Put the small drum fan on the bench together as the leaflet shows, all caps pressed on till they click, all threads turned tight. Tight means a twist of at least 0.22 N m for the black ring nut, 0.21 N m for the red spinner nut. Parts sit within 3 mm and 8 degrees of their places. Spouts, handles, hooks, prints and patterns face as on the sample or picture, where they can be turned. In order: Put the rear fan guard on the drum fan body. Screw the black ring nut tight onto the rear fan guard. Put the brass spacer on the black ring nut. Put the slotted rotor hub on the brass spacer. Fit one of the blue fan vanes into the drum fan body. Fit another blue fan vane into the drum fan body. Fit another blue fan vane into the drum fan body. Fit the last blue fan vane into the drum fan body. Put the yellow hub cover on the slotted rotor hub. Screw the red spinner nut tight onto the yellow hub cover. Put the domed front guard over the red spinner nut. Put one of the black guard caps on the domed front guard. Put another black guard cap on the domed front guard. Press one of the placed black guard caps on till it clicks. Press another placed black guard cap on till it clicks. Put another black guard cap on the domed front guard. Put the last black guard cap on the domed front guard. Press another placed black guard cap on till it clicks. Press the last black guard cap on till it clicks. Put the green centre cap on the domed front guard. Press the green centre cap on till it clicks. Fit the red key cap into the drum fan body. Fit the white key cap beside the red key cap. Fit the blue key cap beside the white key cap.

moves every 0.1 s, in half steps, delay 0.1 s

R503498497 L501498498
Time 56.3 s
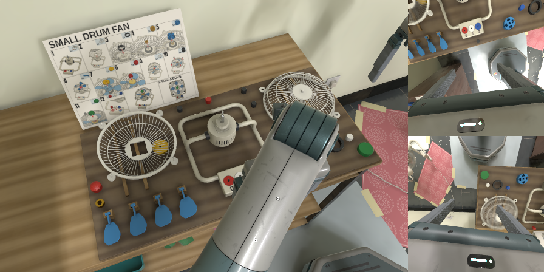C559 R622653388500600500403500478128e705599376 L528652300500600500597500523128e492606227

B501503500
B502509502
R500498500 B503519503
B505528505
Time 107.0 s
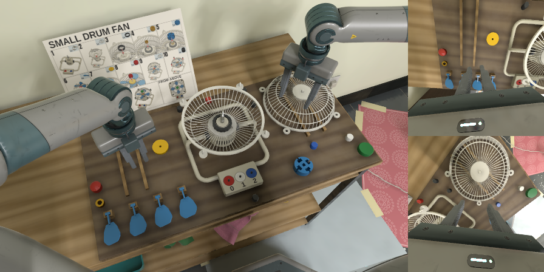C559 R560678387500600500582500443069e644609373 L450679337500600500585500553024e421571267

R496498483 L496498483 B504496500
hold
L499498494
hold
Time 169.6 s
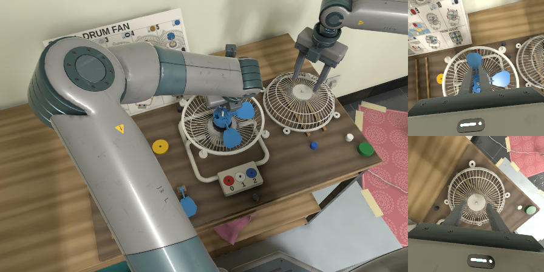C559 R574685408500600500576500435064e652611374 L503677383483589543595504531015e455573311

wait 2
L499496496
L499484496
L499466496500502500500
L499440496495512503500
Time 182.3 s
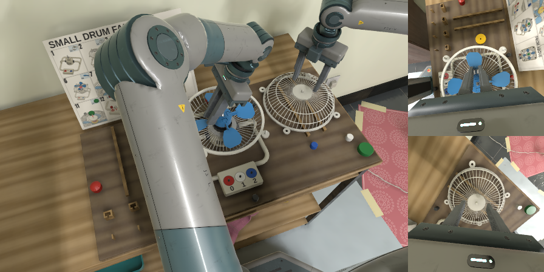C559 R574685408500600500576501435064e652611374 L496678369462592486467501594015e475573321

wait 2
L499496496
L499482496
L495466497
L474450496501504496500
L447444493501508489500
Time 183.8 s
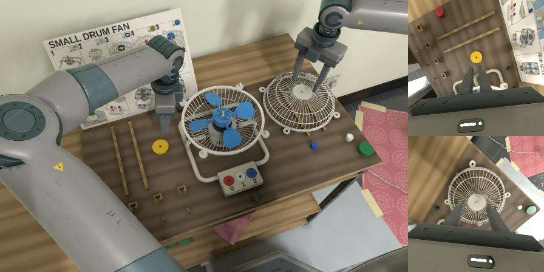C559 R574685408500600500576500435064e652611374 L463685366489599496491503600015e432587299

L468590496506516484500e458572482
L479564497505512488500e475552490
L487532499
L495512497
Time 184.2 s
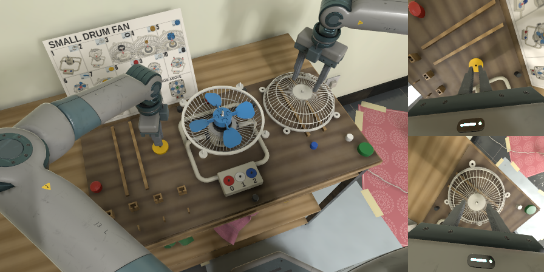C559 R574685408500600500576500435064e652611374 L457701365499600499500501600015e423600295

hold
hold
L501498498
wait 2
L502498500
hold
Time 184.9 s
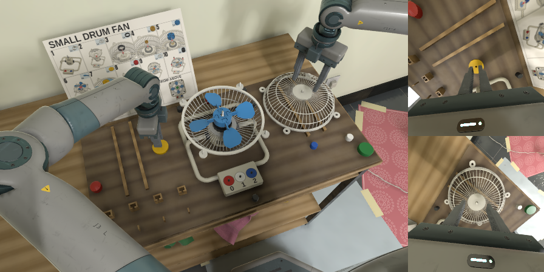C559 R574685408500600500576500435064e652611374 L457702365500600500501500600015e423601294

hold
L501498498
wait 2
L501498498500500500540
L501498498500500500540
L501498498500500500540
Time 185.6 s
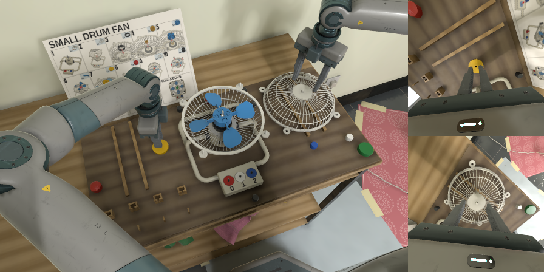C559 R574685408500600500576500435064e652611374 L457702365500600500501500600033e423601294

L501498498500500500517
hold
hold
L500504498
L500514500
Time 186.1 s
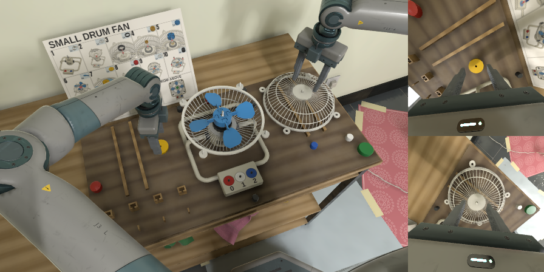C559 R574685408500600500576500435064e652611374 L457702365500600500501500600066e423601294

L502524500
L501534498
L501534498
L500530498
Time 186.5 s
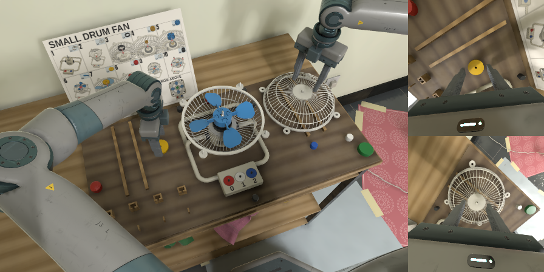C559 R574685408500600500576500435064e652611374 L457706365500600500501500600066e423603295

L502520500
L501510498
hold
hold
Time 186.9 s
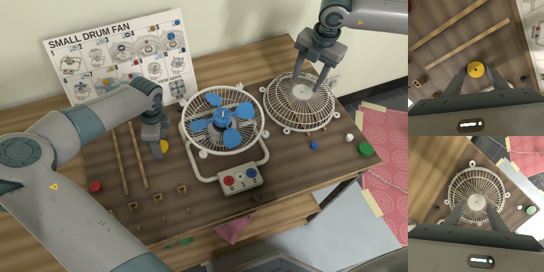C559 R574685408500600500576500435064e652611374 L457710365500600500501500600066e423606296

L500498498
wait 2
L501498498500500500460
L501498498500500500460
L501498498500500500460
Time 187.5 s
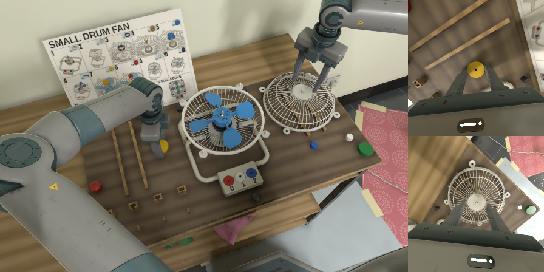C559 R574685408500600500576500435064e652611374 L457710365500600500501500600049e423606296

L500498500500500500490
L500498500500500500490
L500498498502500500490
L501494498
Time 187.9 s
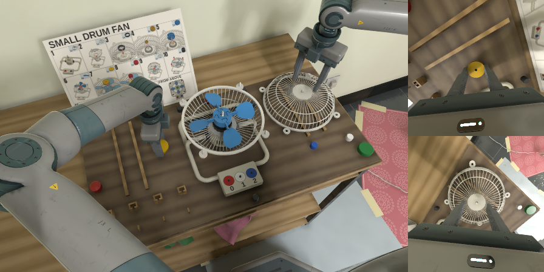C559 R574685408500600500576500435064e652611374 L457710365500600500501500600049e423606296

L501480498
L501460498500500500500
L500426498e504462493
L500396498e505446486
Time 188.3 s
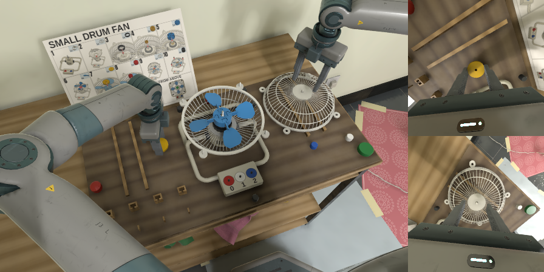C559 R574685408500600500576500435064e652611374 L457706365500600500501500600049e422605295

L504368499e508434484
L512354499e513432484
L544360503e527432501
L579378509e545438522
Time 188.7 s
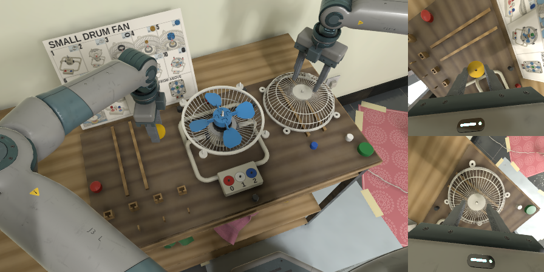C559 R574685408500600500576500435064e652611374 L458684365500600501501499600049e423594291

L615408514498500500500e563446546
L636436517e577456561
L649458518e585466569
L651472518e590474570
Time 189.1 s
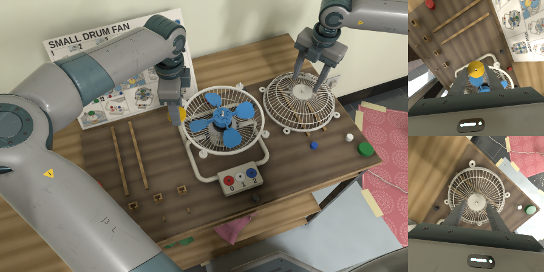C559 R574685408500600500576500435064e652611374 L478668369499600500501500600049e432583297

L645484517e589484568
L630496515e582492562
L593512510
L555524505
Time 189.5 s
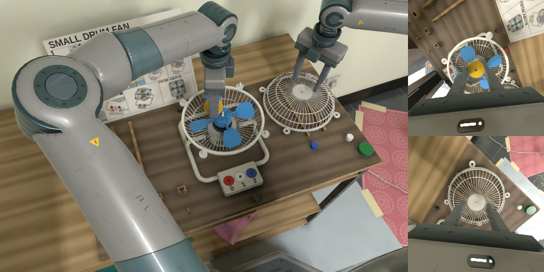C559 R574685408500600500576500435064e652611374 L502666372499600499501501600049e448578308

L521522501
hold
hold
L499498496
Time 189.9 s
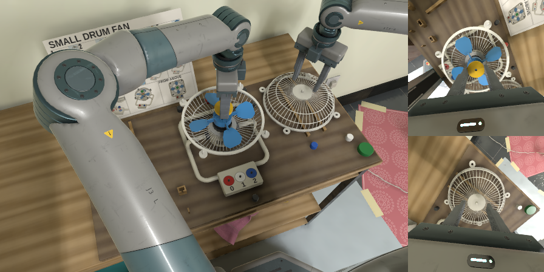C559 R574685408500600500576500435064e652611374 L507670373500600500501500600049e452580312

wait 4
L497498497
hold
hold
hold
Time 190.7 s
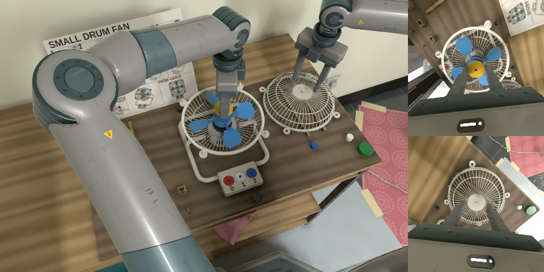C559 R574685408500600500576501435064e652611374 L507669373500600500501500600049e452580312

L499500496
L497502495
L497510495
L497516495
L499522496
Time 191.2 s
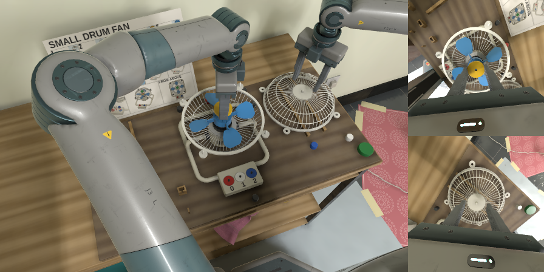C559 R574685408500600500576501435064e652611374 L507670373500600500501500600049e451580312

L500524498
L500522498
L500518498
L500512498
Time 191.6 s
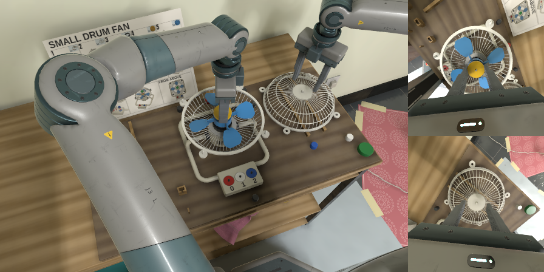C559 R574685408500600500576500435064e652611374 L506674373500600499501501600049e451582313

hold
hold
hold
L500500498500500500514
hold
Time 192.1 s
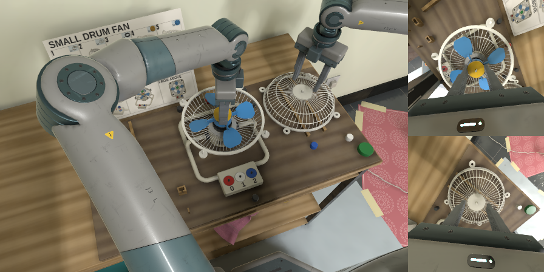C559 R574685408500600500576501435064e652611374 L507676373500600500501500600049e451583314

hold
hold
L499488496
L497472495
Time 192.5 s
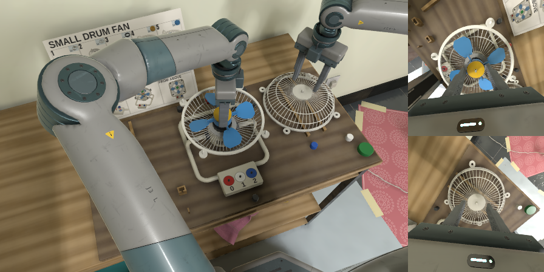C559 R574685408500600500576500435064e652611374 L507676373500600499501501600063e451583314

L476462487500498500500
L442464473e459482461
L403476458500496500500
L373494447500494500500
